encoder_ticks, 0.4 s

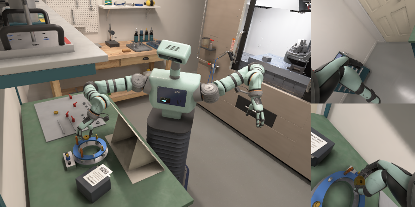R joints 62 76 -40 108 95 -123 126, 533 -371 156, 0 0 -100, 71 -71 0, 22, tips 12 21 104, 20 55 105, 6 56 105. L joints 77 140 -51 129 126 -79 67, 330 448 304, 0 0 -100, -91 -42 0, 81, tips 13 10 103, 18 -89 104, 3 -90 105. Torso joints 229. Base. Camera 1303 157 882, -85 -18 -50, -24 97 5
2757,2908,1590,3277,3133,653,3485,22,12,21,104,20,55,105,6,56,105,2923,3644,1470,3512,3483,1145,2814,81,13,10,103,18,-89,104,3,-90,105,229,0,0,2048

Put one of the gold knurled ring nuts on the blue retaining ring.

2910,2815,1427,3185,3271,468,3816,7,15,40,99,18,44,102,5,47,102,2924,3645,1469,3512,3484,1145,2813,81,13,10,103,18,-89,104,3,-90,105,229,0,0,2048
